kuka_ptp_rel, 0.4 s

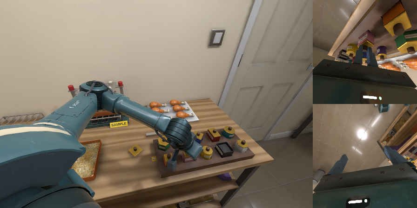R joints 143 81 -111 112 -70 115 -146, 329 -399 331, 0 0 -100, 0 100 0, 110. L joints 80 44 -97 126 -132 74 -105, 430 112 83, 46 -12 -88, 25 97 0, 14. Torso joints 339. Base. Head 34 34. Camera 102 50 525, 68 46 -57, 56 -83 0

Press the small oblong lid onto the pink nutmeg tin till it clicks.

R: PTP_REL {A1 -0.29, A2 -0.44, A3 -0.19, A4 -0.52, A5 -0.07, A6 -0.28, A7 -0.23}
L: PTP_REL {A1 -1.71, A2 -0.62, A3 -0.95, A4 -2.01, A5 -2.11, A6 -1.81, A7 -0.25}
L: GRIP(0.0)
SET_base({forward -0.2, left 0.2, turn_left 0.03})
